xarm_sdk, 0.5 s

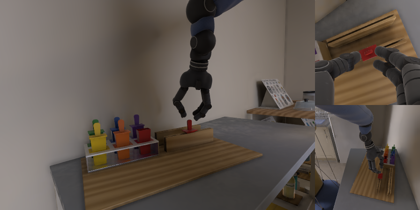R 779 -58 145, 40 -8 -91, -43 -90 -11, 26, tips 0 -25 176, 15 24 178, -15 23 178. Camera 246 341 256, 89 -44 -11, -44 -89 -5
arm.set_servo_cartesian([778.5, -58.1, 145.0, -173.4, -23.4, -28.1])
arm.set_gripper_position(143)
arm.move_thumb(0.0, -24.7, 176.4)
arm.move_index(15.2, 23.7, 178.2)
arm.move_middle(-15.2, 23.1, 178.0)

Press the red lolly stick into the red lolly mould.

arm.set_servo_cartesian([780.9, -60.1, 128.2, -173.1, -23.3, -28.3])
arm.set_gripper_position(142)
arm.move_thumb(0.0, -25.2, 176.2)
arm.move_index(15.2, 24.1, 178.1)
arm.move_middle(-15.2, 22.9, 178.0)
